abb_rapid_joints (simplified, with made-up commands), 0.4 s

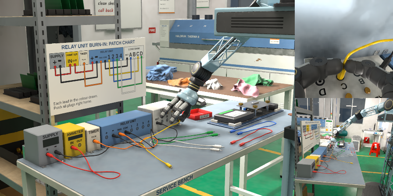R joints 48 98 45 63 -33 37 -123, 806 -188 41, 18 44 -88, -28 88 39, 1, tips 0 -14 157, 30 95 176, 0 11 159, -30 98 175. Torso joints 852. Base. Camera -629 1091 571, 78 -59 -21, -61 -79 -1
MoveAbsJ [47.6,98.0,45.0,62.7,-33.3,37.1,-123.2], v10, fine, tool0;
g_MoveTo 1.5;
Set_thumb [0.0,-14.0,157.4];
Set_index [30.3,94.8,176.5];
Set_middle [0.0,10.7,159.4];
Set_ring [-30.3,98.4,174.9];
Set_torso [851.9];
Set_base [0.0,0.0,0.0];

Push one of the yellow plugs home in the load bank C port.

MoveAbsJ [47.7,97.8,45.0,62.8,-33.3,36.9,-123.1], v10, fine, tool0;
g_MoveTo 0.0;
Set_thumb [0.0,-16.0,155.5];
Set_index [30.3,111.3,167.5];
Set_middle [0.0,9.7,156.5];
Set_ring [-30.3,116.9,163.7];
Set_base [0.1,0.0,0.0];
